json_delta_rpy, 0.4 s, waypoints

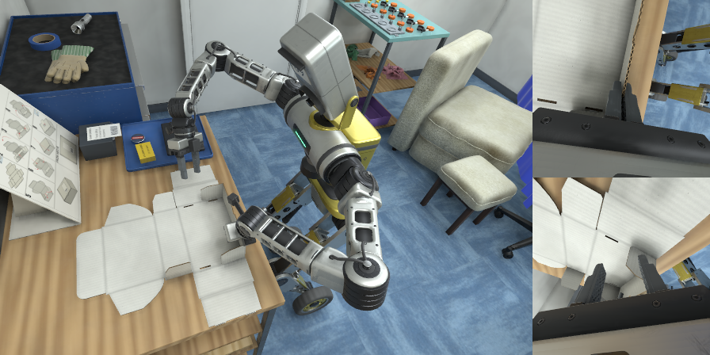R 436 -98 112, 1 46 -89, -77 -56 -30, 50. L 340 142 60, -1 -43 -90, -100 -1 1, 3. Base. Camera 535 647 902, -31 -61 -73, -93 35 10

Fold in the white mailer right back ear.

{"right": {"position": {"x": 35.7, "y": -27.1, "z": -9.6}, "rotation": {"roll": -0.4, "pitch": -8.3, "yaw": 15.0}}, "left": {"position": {"x": 2.4, "y": 1.4, "z": 18.5}, "rotation": {"roll": -1.9, "pitch": 1.7, "yaw": -0.1}, "grip": 0.00}, "base": {"forward": 0.1, "left": 0.1, "turn_left": 0.0}}
